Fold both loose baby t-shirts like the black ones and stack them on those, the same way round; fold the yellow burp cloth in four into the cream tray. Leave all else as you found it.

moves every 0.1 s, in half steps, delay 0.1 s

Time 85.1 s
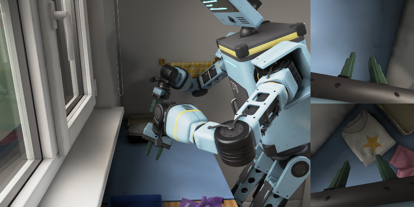C518 R494625609463593499543518588061e559608663 L492637504474593527409467527030e550586427

hold
hold
hold
hold
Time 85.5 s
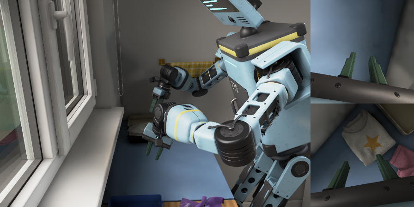C518 R494625609463593499544518588061e559608663 L492637504474593527409467527030e550586427

hold
hold
Re502506493
Re505522479
Re508536465
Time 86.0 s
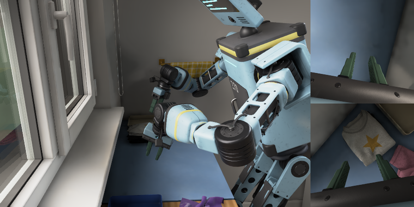C518 R494625609462593499543518588061e560610661 L492636504474593527409467527030e550586427

Re508542459
Re507538457
hold
hold
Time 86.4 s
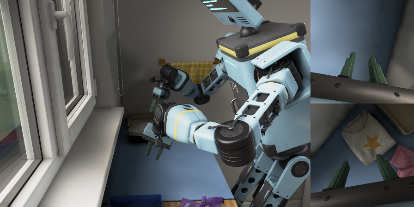C518 R494625609463593499544519588061e562617653 L492637504474593527409467527030e550586427

hold
hold
hold
hold
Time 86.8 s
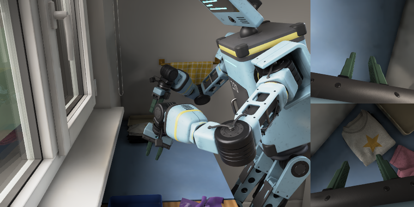C518 R494625609462593499544518588061e562617654 L492637504474593527409467527030e550586427

hold
R484504504505496502488
R465510509512492504467e483476517
R448520515519486506500e478470521
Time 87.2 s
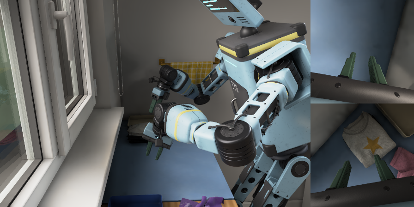C518 R490626610461592502541515590039e560615655 L492637504474593527409467527030e550586427

R439530521522482507469
R441538518524480508500
R446544516524482508486
R452552514517486506500
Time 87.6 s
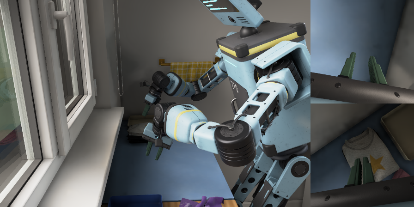C518 R478634614455589513528500596000e556611656 L492637504474593527409467527030e550586427

R459560511510492505500
R472566506
R486570503
R496562501
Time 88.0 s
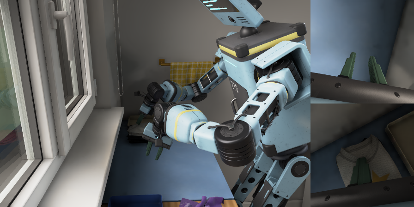C518 R471649616453587515524496597000e557614653 L492637504474593527409467527030e550586427

R500544500
R502524499
hold
hold
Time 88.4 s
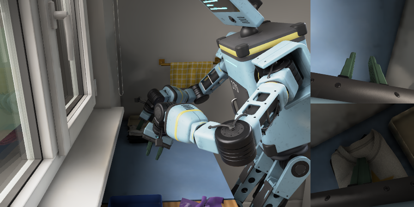C518 R471653616452587515524496597000e559615653 L493637504474593527409467527030e550586427

hold
hold
hold
hold
hold
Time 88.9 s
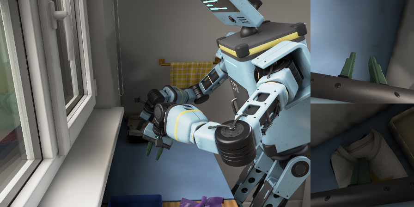C518 R471653616452587515524496597000e559616653 L493637504474593527409467527030e550586427

hold
hold
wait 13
R502490499
R506472500499498498500
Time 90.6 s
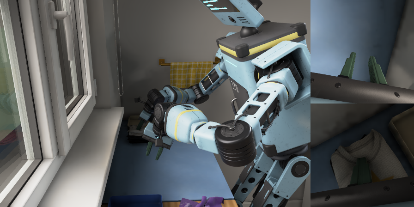C518 R471653616453587515524496597000e558615653 L493637504474593527409467527030e550586427

R513462499
R526466501e505488519
R550480502
R567498502
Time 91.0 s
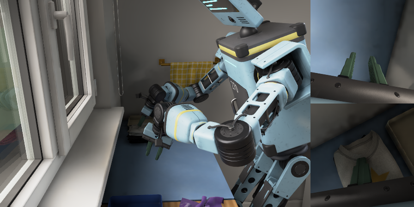C518 R475646616453587515523496597000e561614657 L492636504474593527409467527030e550586427

R554526501
R532544501
R517520494
R512482487
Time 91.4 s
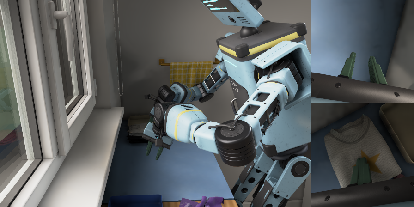C518 R486651616453587515523496597000e567616660 L492637504474593527409467527030e550586427

R513466472
R518472457
R523490455
R524510461
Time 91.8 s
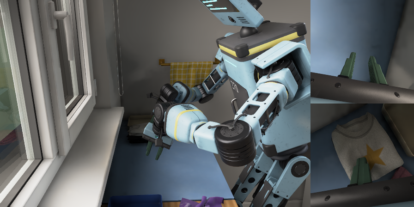C518 R489645609453587515523496597000e565617656 L492636504474593527409467527030e550586427

R518534474500502500500e508514486
R510544486499506503500e512512491
R502512489495516508500
R498470484492526514500
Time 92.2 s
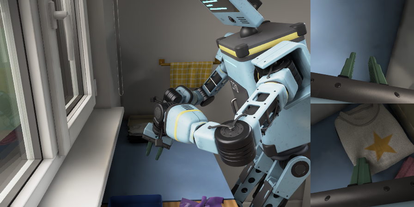C518 R493652604452586516527497596000e567620653 L492637504474593527409467527030e550586427

R495448481492528514500
R494444479492530514500
R492448479491530516500
R490456478491528516500
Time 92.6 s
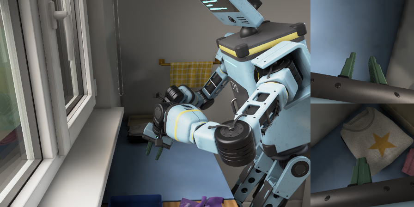C518 R492640600447582522547508588000e563623644 L492637504474593527409467527030e550586427

R485460478490528514500
R483464479490528514500
R487472482494524511500
R491482486497516508500
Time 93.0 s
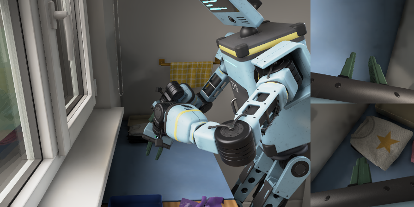C518 R488632595443578528563520575000e559625635 L492637504474593527409467527030e550586427

R493490494498508505500
hold
hold
hold
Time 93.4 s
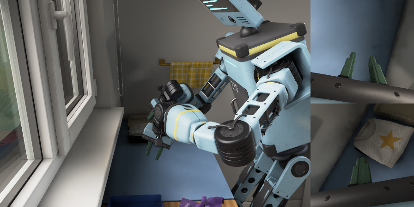C518 R487630594443576530567523571000e558625633 L492637504474593527409467527030e550586427

R512504510499504496510e504500509
R526506524495510493513e519508506
R537510535492514490500e562544455
R547514544489516487521e596566397
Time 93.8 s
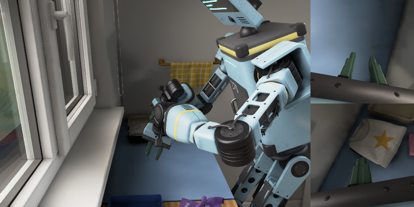C518 R492631599448580530572522566000e564629630 L492636504474593527409467527030e550586427

R550522554490520485500e592554392
R548524559492522484516e567528412
R540526560492522484500e546514431
R533528558490520485500e531508441
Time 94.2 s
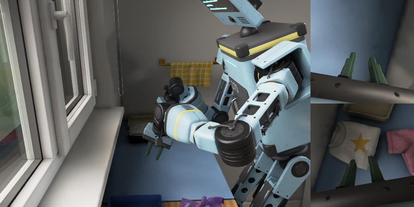C518 R502636611463588530584518552028e580637610 L492636504474593527409467527030e550586427

R530530557492514484500e519504454
R526532557491510482500e511500466
R522536558491508482500e500498478
R518540557494508483500e496498489
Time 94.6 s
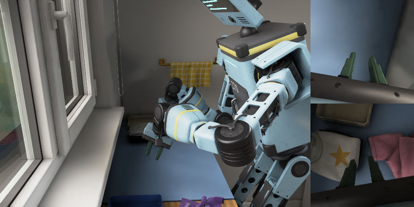C518 R508643624477594526590510543028e582637602 L492636504474593527410467527030e550586427

R511534547494506485500e492498497
R506522534496506489500e491498504
R503514518e495500504
hold
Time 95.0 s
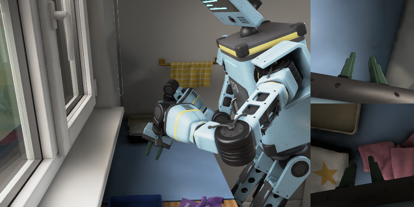C518 R510649632486596524592504539028e581637602 L492637504474593527409467527030e550586427

hold
R500498500
hold
R501508504499498498500
